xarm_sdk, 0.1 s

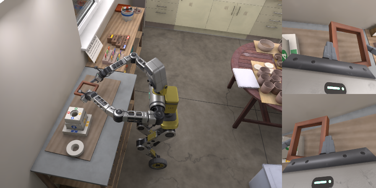R 641 -243 176, 76 10 -64, -5 -98 -21, 0. L 693 -60 177, 59 -48 -65, -48 -86 20, 0. Base. Camera 237 1136 1613, -3 -66 -75, -100 0 4
right.set_servo_cartesian([641.2, -242.5, 175.5, -161.8, -47.5, -16.8])
right.set_gripper_position(0)
left.set_servo_cartesian([693.4, -59.8, 176.6, 162.7, -47.4, -16.1])
left.set_gripper_position(0)
base.move(0.0, 0.0, 0.0)

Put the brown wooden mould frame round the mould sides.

right.set_servo_cartesian([654.3, -200.9, 215.5, -161.8, -47.5, -14.3])
left.set_servo_cartesian([699.2, -21.8, 215.5, 162.1, -47.7, -14.2])
